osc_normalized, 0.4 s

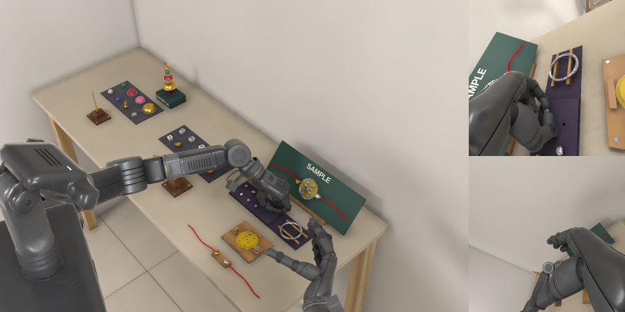R 467 -50 346, -28 94 17, 96 29 -5, 96, tips 15 -12 123, 21 106 124, 4 106 125, -13 107 122, -28 104 102. L 604 297 4, 6 -6 -100, -73 68 -8, 0, tips 18 -34 106, 19 -54 108, 7 -43 71, -10 -40 63, -21 -39 56. Camera 115 -667 1228, 26 69 -68, 92 -39 -4

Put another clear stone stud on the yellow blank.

[0.000, 0.000, 0.000, 0.000, 0.000, 0.000, -1.00, 0.000, 0.000, 0.000, 0.000, 0.000, 0.000, 0.000, 0.000, 0.000, 0.000, 0.000, 0.000, 0.000, 0.000, 0.000, -0.034, -0.018, 0.098, 0.000, 0.000, 0.000, 1.00, 0.000, 0.000, 0.000, 0.000, 0.000, 0.000, 0.000, 0.000, -0.006, 0.001, -0.006, -0.006, -0.002, -0.007, -0.006]
